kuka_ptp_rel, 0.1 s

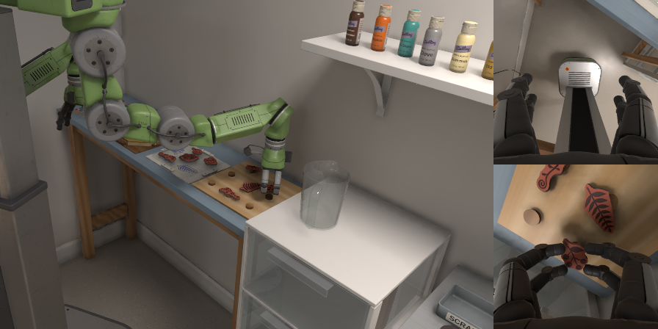R joints 48 3 58 38 42 -122 -20, 403 -557 38, 0 0 -100, 97 25 0, 25, tips 18 -21 130, 18 20 130, -18 19 130, -18 -20 131. L joints -33 -57 95 79 110 160 -127, 315 45 149, 0 0 -100, 0 -100 0, 126, tips 18 74 147, 18 -74 147, -18 -74 147, -18 74 147. Torso joints 711. Base. Camera -806 -842 784, 84 26 -47, 33 -94 7

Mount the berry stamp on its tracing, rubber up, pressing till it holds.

R: PTP_REL {A1 -0.15, A2 -0.08, A3 0.19, A4 -0.01, A5 0.17, A6 -0.29, A7 -0.19}
R: GRIP(9.7)
R: SET_index({index_x 0.0, index_y -1.0, index_z -0.1})
R: SET_ring({ring_x 0.0, ring_y 1.0, ring_z -1.0})
